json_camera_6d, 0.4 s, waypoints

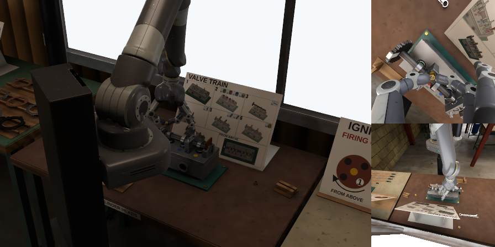R -72 0 1820, -10 87 49, 98 0 21, 9, tips 0 -19 158, 30 103 173, 0 14 160, -30 96 176. Base. Camera 1078, 0 -86 -51
{"arm": {"position": [-0.072, 0.000, 1.820], "rotation": [-0.184, -0.501, 0.846, 0.978, -0.005, 0.210], "gripper": 0.009, "thumb": [0.000, -0.019, 0.158], "index": [0.030, 0.103, 0.173], "middle": [0.000, 0.014, 0.160], "ring": [-0.030, 0.096, 0.176]}, "base": [0.000, 0.000, 0.000]}

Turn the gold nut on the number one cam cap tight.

{"arm": {"position": [-0.074, -0.001, 1.822], "rotation": [-0.894, -0.227, 0.386, 0.446, -0.364, 0.818], "gripper": 0.015, "thumb": [0.000, -0.021, 0.158], "index": [0.030, 0.119, 0.162], "middle": [0.000, 0.018, 0.160], "ring": [-0.030, 0.114, 0.165]}, "base": [0.000, 0.000, 0.001]}
